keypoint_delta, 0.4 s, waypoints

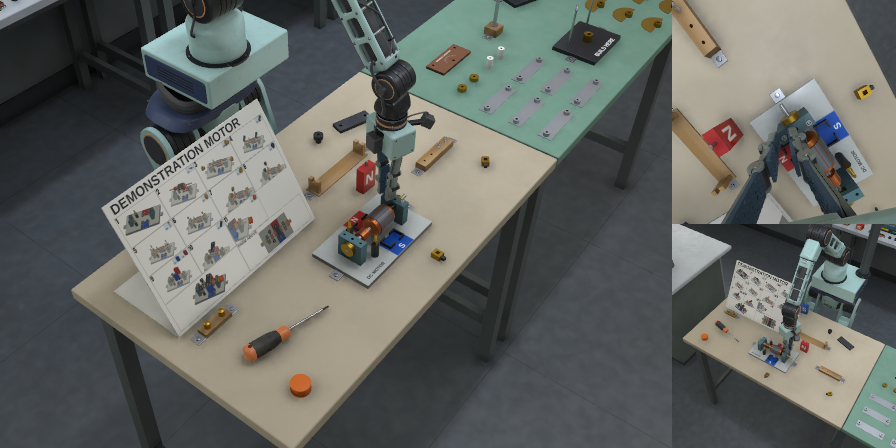R 112 1212 1327, 0 100 1, 54 1 -84, 16. Base. Camera 1301, 0 71 71, 100 0 0

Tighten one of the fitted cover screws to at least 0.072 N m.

R501501500482500472515500528 B500500500
